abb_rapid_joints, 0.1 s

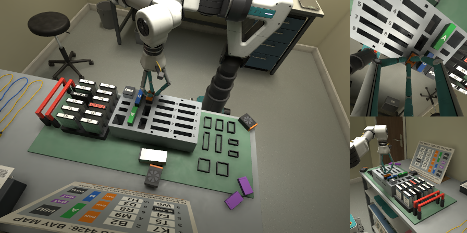R joints 108 85 -92 138 99 -97 144, 395 -361 967, 0 0 -100, -1 -100 0, 13, tips 0 -13 198, 11 6 199, -11 6 199. Torso joints 311. Base. Camera 870 -250 1538, -56 -1 -83, -16 98 10
MoveAbsJ [107.8,84.6,-92.4,138.1,99.1,-96.8,144.5], vmax, fine, tool0;
g_MoveTo 13.1;
Set_thumb [0.0,-13.5,198.5];
Set_index [10.8,6.3,199.0];
Set_middle [-11.1,6.5,199.0];
Set_torso [311.0];
Set_base [0.0,0.0,0.0];

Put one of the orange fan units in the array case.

MoveAbsJ [107.5,84.7,-92.6,138.2,98.8,-96.4,144.4], vmax, fine, tool0;
g_MoveTo 15.7;
Set_thumb [0.0,-14.0,199.2];
Set_index [12.5,7.0,199.2];
Set_middle [-12.6,7.2,199.1];
Set_base [0.0,-0.1,0.0];
